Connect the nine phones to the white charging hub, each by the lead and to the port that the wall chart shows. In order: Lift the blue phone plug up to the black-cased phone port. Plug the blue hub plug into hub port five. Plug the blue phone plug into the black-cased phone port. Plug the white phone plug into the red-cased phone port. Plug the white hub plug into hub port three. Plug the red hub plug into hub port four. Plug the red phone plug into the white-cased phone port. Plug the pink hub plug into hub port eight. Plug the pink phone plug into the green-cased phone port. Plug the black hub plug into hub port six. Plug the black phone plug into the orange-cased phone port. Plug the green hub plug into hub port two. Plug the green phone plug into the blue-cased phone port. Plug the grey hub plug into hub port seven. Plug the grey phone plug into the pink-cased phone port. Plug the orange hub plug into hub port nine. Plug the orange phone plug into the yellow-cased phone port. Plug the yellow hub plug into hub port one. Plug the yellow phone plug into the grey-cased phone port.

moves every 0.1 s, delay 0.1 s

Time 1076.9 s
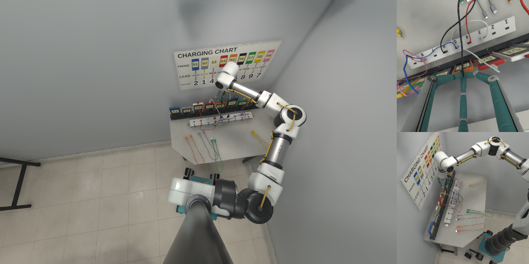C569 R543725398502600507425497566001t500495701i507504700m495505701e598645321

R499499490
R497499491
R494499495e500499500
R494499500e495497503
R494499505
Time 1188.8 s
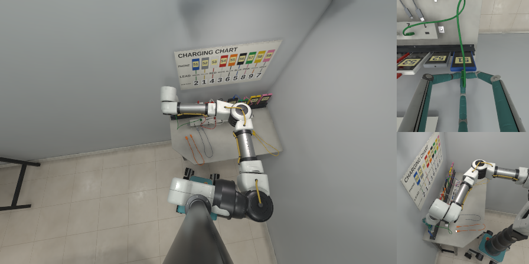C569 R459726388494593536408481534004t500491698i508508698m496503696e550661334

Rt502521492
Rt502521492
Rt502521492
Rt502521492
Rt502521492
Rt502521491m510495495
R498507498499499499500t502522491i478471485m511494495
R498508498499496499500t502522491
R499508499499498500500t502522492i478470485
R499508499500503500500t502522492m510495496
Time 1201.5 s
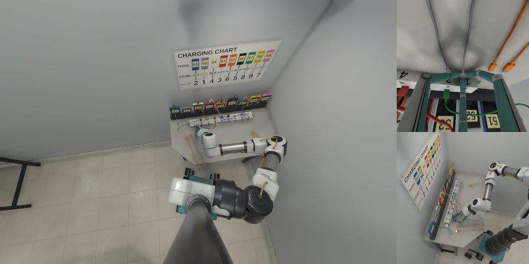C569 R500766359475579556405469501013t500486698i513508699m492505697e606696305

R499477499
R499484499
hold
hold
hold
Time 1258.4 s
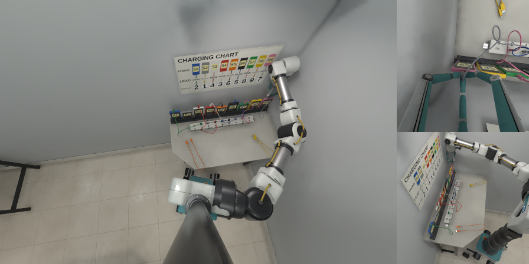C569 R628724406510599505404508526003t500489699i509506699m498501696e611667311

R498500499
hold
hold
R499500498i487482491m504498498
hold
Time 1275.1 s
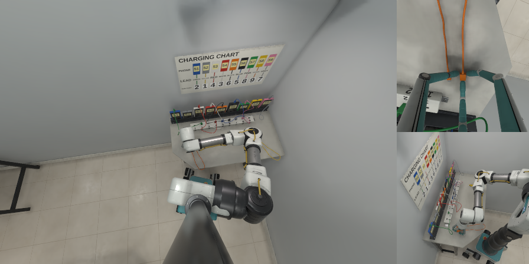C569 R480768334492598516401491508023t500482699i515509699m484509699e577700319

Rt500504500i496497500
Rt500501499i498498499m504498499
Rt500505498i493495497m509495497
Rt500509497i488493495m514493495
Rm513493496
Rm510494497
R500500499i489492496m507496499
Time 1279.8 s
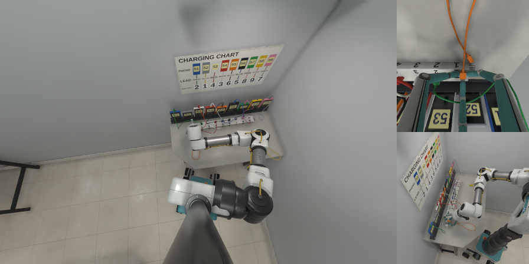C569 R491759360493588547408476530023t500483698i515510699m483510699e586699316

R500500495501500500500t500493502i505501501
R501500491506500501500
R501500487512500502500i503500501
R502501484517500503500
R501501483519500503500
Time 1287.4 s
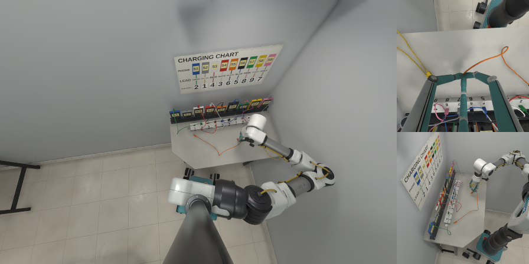C569 R577744330500600502409499541000t500496701i506505701m497504700e640680263

R561500510
R556500513
R547500517
R536501522501500499500
R517502531502500499500
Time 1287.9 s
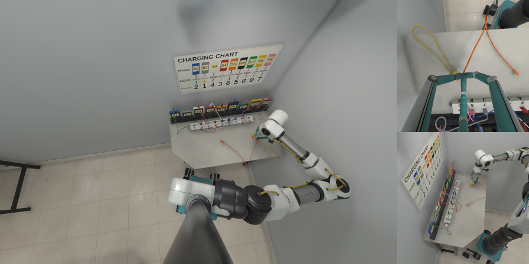C569 R603744335500600500409500541000t500496701i506504701m497504700e644673253

R499503539503500499500
R488503541
R486503536502500499500
R490501523502500500500
hold
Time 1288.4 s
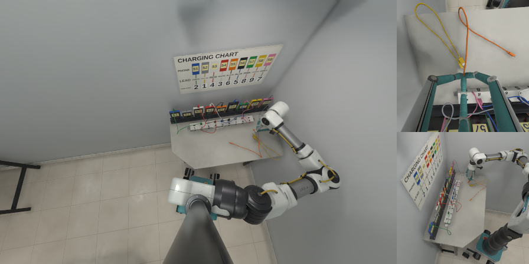C569 R605746350500600502409499541000t500496701i506505701m497504700e640678264

hold
hold
R499499499
hold
hold
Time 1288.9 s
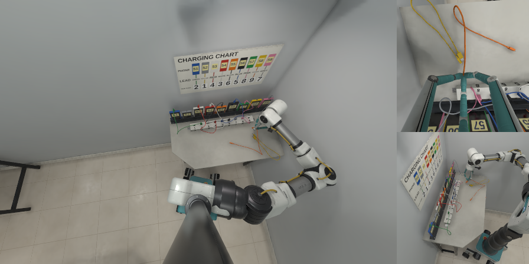C569 R605746353500600504409498541000t500496701i506505701m497504700e640679266

R497501507
R496504516
R495507524500501500500
R494508527
R494509527e488506524
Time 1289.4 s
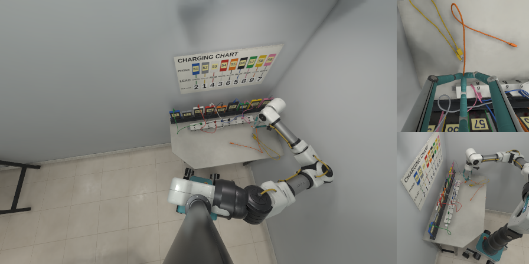C569 R604747357500600504409498541000t500496701i506505701m497504700e638681270

R494509526
R495509521501501499500
R496508516
R496505514
R497501515
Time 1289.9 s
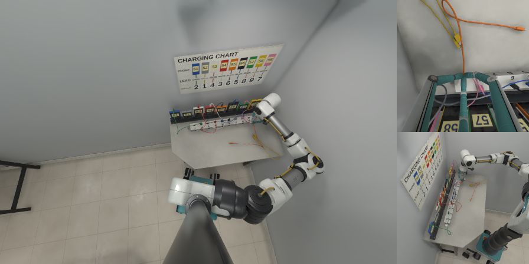C569 R602752368500600503410499543000t500496701i506505701m497504700e633684278

R496498516
R497497514
R497496512
R497495509
R497493507
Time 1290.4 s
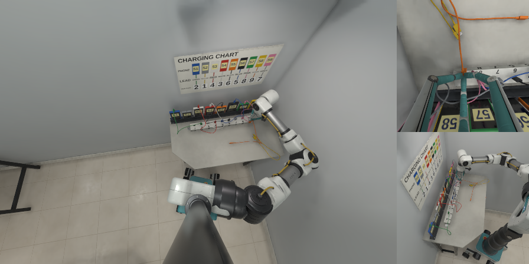C569 R601752374500600504410499543000t500496700i506505701m497504700e630685284

R497493505
R498494504
R498495504
R498497505500500500500
R498497505
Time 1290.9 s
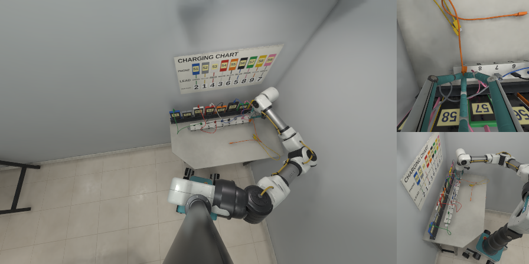C569 R601750377500600504410499543000t500496700i506504701m497504700e628684287

R498498504
hold
hold
hold
R499499500500498500500
R498499502500496500500
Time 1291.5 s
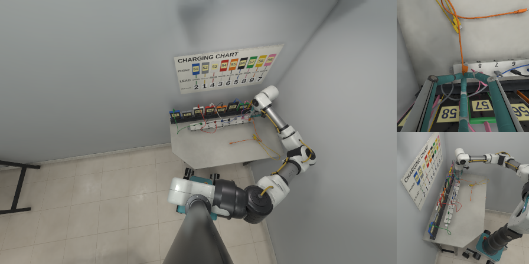C569 R601750378500600504410499543000t500496700i506504701m497504700e627684288

R498499503500494500500
R498499504500493500500
R498499504500493500500
R499499505500494500500
R499499505500495500500
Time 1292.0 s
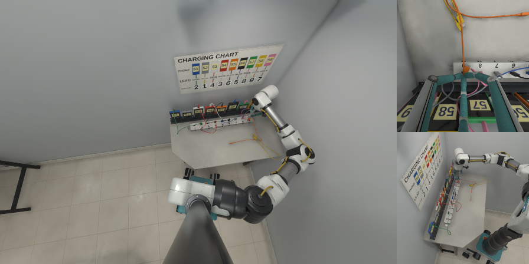C569 R600750380499600503406498535000t500496700i506504701m497504700e626684289

R499499505500496500500
R498498504500496499500
R499498504500497499500
hold
hold
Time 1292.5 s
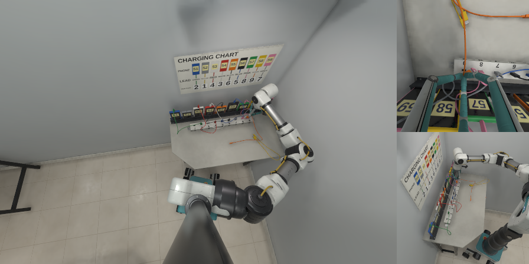C569 R600750382500600503404499528000t500496700i506505701m498504700e625684291

hold
hold
hold
R500499497500498500500
R502498496500496500500
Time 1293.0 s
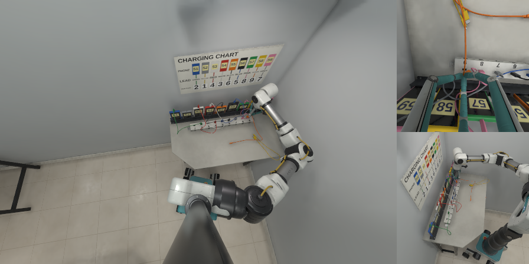C569 R601750383500600503404499528000t500496700i506505701m498504700e625684291

R503498494500494500500
R504498494501494500500
R504498494500494500500
R505498494500493500500
R505498493500492500500
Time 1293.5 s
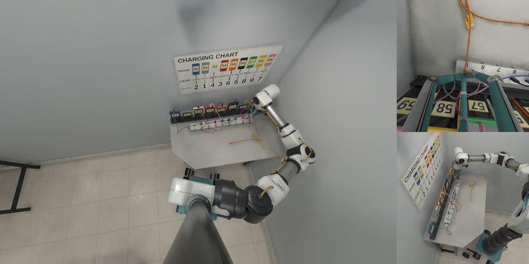C569 R602750381499600504402498521000t500496700i506505701m498504700e627683289

R504499493500492500500
R503499492500492500500
R502499492500492500500
R502499492500492500500
R502500493500493500500
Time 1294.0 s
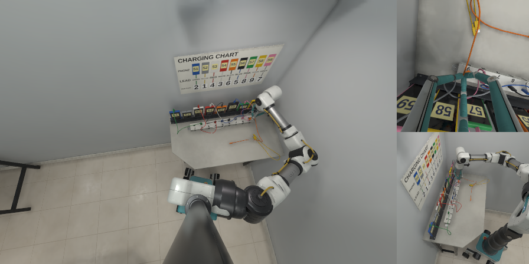C569 R604750378499600503400498509000t500496700i506505701m498504700e629683286

R501501495500495500500
R500501498
R498501502
R498500505
R497499507
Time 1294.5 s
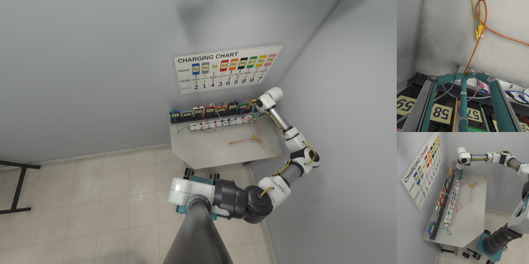C569 R605751377498600503400498502000t500496700i506505701m498504700e629683286

R498498507
R498498507
R498498507
R497498507
R497498506
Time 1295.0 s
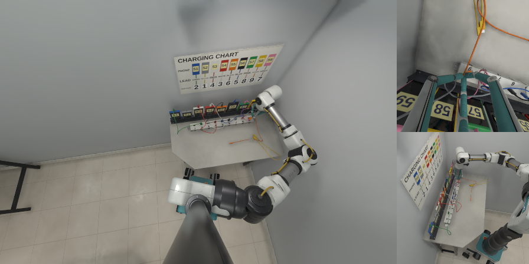C569 R605751380498600503400498502000t500496700i506505701m498504700e627683289

R498498504
hold
hold
hold
hold
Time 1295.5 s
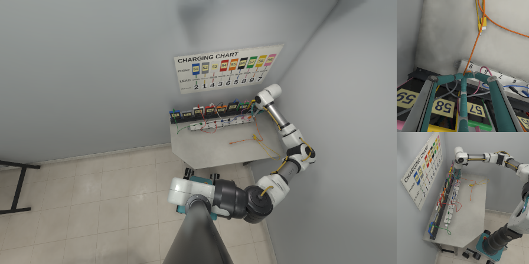C569 R604751382498600503400498502000t500496700i506505701m498504700e627683290

R500499499500499500500
R501499499
R503499500500498500500
R503498500500498499500
R503498501500497499500
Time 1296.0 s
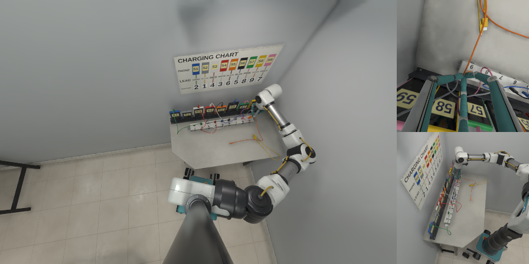C569 R605751382498600503400498501000t500496700i506505701m498504700e627683290

R501498502500497500500
R500499503500497500500
R499499503
R499499503500498500500
R498499503500498500500
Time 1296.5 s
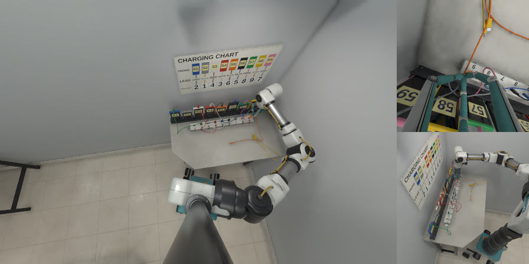C569 R606751383498600503400498497000t500496700i506505701m498504700e626682291

hold
hold
hold
hold
hold
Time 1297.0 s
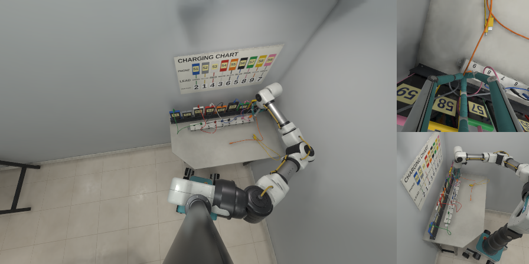C569 R606751384498600503400498495000t500496700i506505701m498504700e625682291

R499499501
hold
R498500502501501498500
R498500501501503496500
R496499500501505494500
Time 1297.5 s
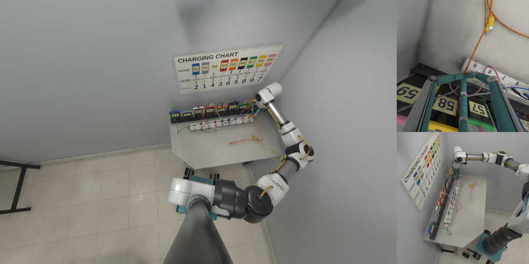C569 R606751385499600503400499496000t500496700i506505701m498504700e625682292

R496499499501506492500
R495498498502507490500
R495498498502507490500
R494498498503507490500e498500502
R494499497503507490500
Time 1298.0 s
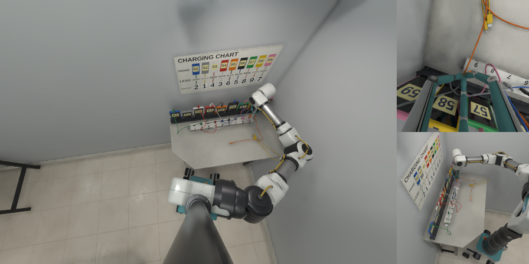C569 R606751385512599505401512506000t500496700i506505701m498504700e624683293

R494499497503508490500
R495499497503508490500
R495498497503507491500
R496498497503506492500
R496498498502504495500
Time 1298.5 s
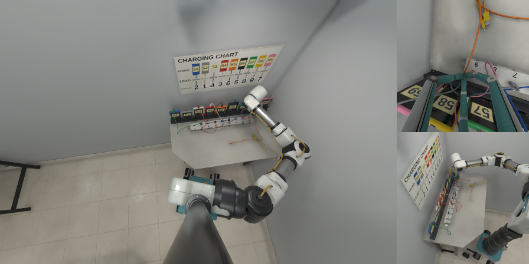C569 R605751384526596508405525517000t500496700i506505701m498504700e623684294

hold
hold
R499499499
hold
hold
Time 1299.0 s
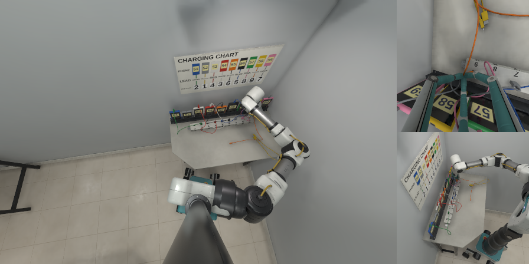C569 R605751384530595508406528520000t500496700i506505701m498504700e622685295

hold
R499499498502499499500
R499499497504497498500
R499499496506495496500
R498498495507494496500
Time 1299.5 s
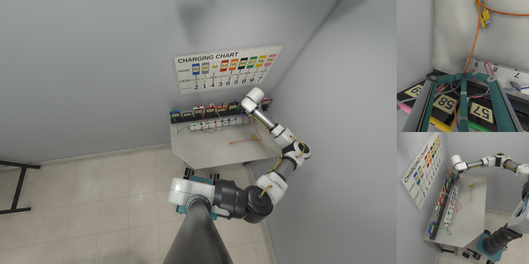C569 R605751384531595511406528519000t500496700i506505701m498504700e623685294

R497498496507493495500
R497498496506493495500
R497499496505493495500
R496500496505494496500
hold
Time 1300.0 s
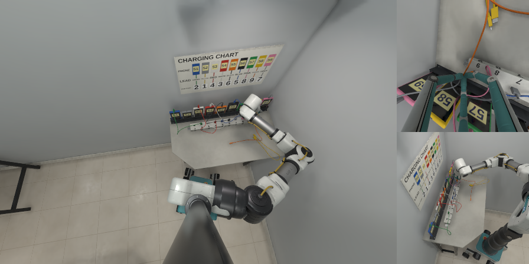C569 R605751383536590524407534512000t500496700i506505701m498504700e627686288

hold
hold
hold
R499498499
hold
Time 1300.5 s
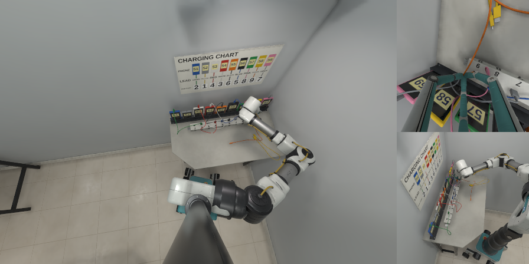C569 R604751383536590526407534511000t500496700i505505701m498504700e627686287

hold
hold
hold
R499498499
hold
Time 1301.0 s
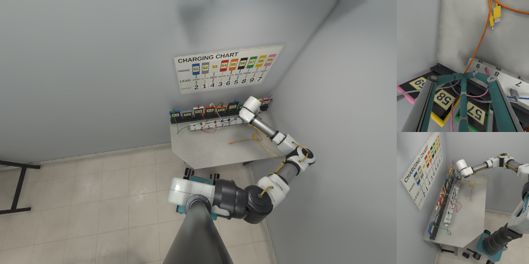C569 R604751383536590526407534511000t500496700i505505701m498504700e627686287

R500497499
hold
R500498499
hold
hold
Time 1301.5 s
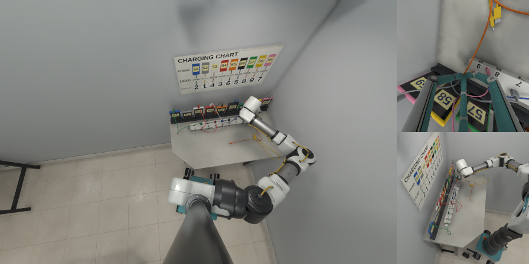C569 R605750383536590526407534511000t500496700i505505701m498504700e627686287

hold
hold
hold
R498499499499500499500t500518492i478486489m519486490
R497500499498501500500t500519492
R495499500497503502500m520486490
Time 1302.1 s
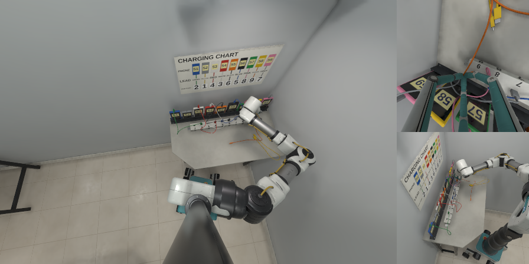C569 R605750383536590526407535511000t500496700i506504701m498504700e627686287

R495499500496505505500
R496498500496506508500
R497498499495505509500
R497498500495505511500
R496498500495505512500
